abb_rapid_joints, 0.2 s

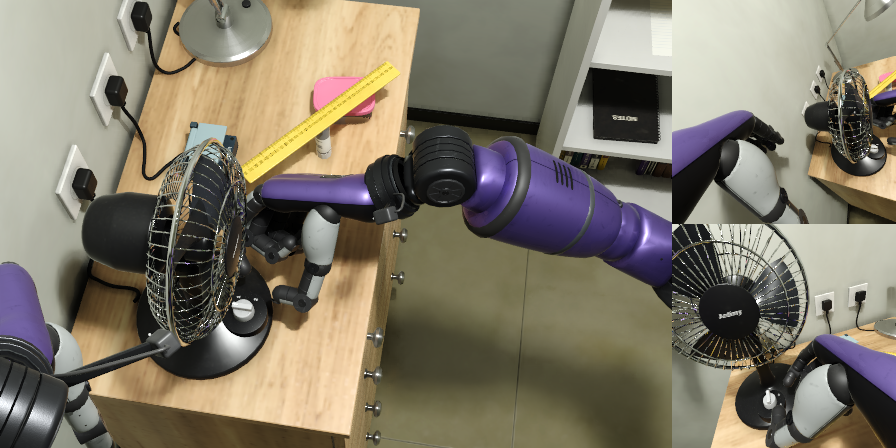R joints 58 30 -40 102 70 -65 50, 796 -27 69, -20 70 -69, 96 28 0, 26, tips 28 46 196, 29 118 198, 11 76 130, -17 71 115, -37 68 104. L joints 101 34 -49 105 69 -116 57, 722 254 356, 0 0 -100, -100 0 0, 168, tips 26 18 216, 37 -182 218, 7 -183 219, -22 -184 213, -49 -181 180. Torso joints 396. Camera 252 164 1324, 40 -24 -89, -58 -82 -4
T_ROB_R: MoveAbsJ [58.0,29.8,-40.5,102.0,69.7,-64.8,50.3], vmax, fine, tool0;
T_ROB_R: g_MoveTo 25.5;
T_ROB_R: Set_thumb [28.4,45.5,196.0];
T_ROB_R: Set_index [29.1,118.1,198.2];
T_ROB_R: Set_middle [11.2,76.4,129.7];
T_ROB_R: Set_ring [-17.2,70.6,115.4];
T_ROB_R: Set_little [-37.2,68.1,104.4];
T_ROB_L: MoveAbsJ [100.5,34.1,-48.8,105.5,68.7,-116.5,56.8], vmax, fine, tool0;
T_ROB_L: g_MoveTo 168.0;
T_ROB_L: Set_thumb [26.2,18.5,216.2];
T_ROB_L: Set_index [36.9,-182.4,218.3];
T_ROB_L: Set_middle [7.0,-182.9,219.3];
T_ROB_L: Set_ring [-21.9,-183.9,212.8];
T_ROB_L: Set_little [-49.1,-180.8,180.0];
Set_torso [396.4];

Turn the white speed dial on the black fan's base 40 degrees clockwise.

T_ROB_R: MoveAbsJ [55.4,29.1,-39.9,102.2,70.3,-62.2,49.9], vmax, fine, tool0;
T_ROB_R: g_MoveTo 25.4;
T_ROB_R: Set_thumb [28.5,45.1,196.0];
T_ROB_R: Set_index [29.1,117.9,198.2];
T_ROB_R: Set_middle [11.2,76.5,130.0];
T_ROB_R: Set_ring [-17.3,70.7,115.7];
T_ROB_R: Set_little [-36.7,68.1,104.4];
T_ROB_L: MoveAbsJ [100.6,34.1,-48.8,105.6,68.6,-116.5,56.9], vmax, fine, tool0;
